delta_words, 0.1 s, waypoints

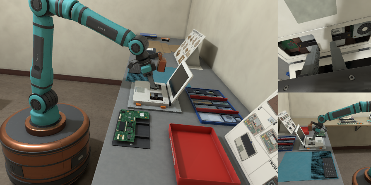R 113 420 1006, 42 91 -2, 4 0 100, 22. Camera 478, 4 43 90, 100 -9 0

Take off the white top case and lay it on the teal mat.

R down 8 near 1 tipaway 0 open 25
